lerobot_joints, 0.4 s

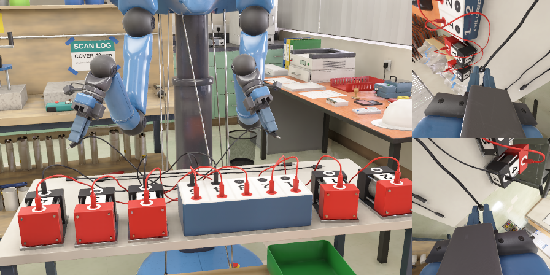R joints 18 18 124 -16 -112 -96, 515 -415 1024, 37 -39 -84, 83 -27 49, 13. L joints -20 10 132 -28 -112 -79, 503 165 1018, 54 27 -80, -82 -6 -57, 13. Torso joints 657. Base. Camera 1793 -228 1399, -95 14 -29, 15 99 -1
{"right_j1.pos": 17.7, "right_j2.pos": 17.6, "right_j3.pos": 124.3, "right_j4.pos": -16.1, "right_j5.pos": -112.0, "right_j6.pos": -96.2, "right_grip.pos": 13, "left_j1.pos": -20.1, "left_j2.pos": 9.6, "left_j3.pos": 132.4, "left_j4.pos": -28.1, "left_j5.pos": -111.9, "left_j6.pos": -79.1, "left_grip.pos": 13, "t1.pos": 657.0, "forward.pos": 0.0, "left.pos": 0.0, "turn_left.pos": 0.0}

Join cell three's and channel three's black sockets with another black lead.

{"right_j1.pos": 20.0, "right_j2.pos": 22.4, "right_j3.pos": 120.5, "right_j4.pos": -2.7, "right_j5.pos": -111.7, "right_j6.pos": -81.6, "right_grip.pos": 0, "left_j1.pos": -17.6, "left_j2.pos": 15.9, "left_j3.pos": 128.5, "left_j4.pos": -16.2, "left_j5.pos": -111.3, "left_j6.pos": -63.2, "left_grip.pos": 0, "t1.pos": 657.1, "forward.pos": 0.0, "left.pos": 0.0, "turn_left.pos": 0.0}
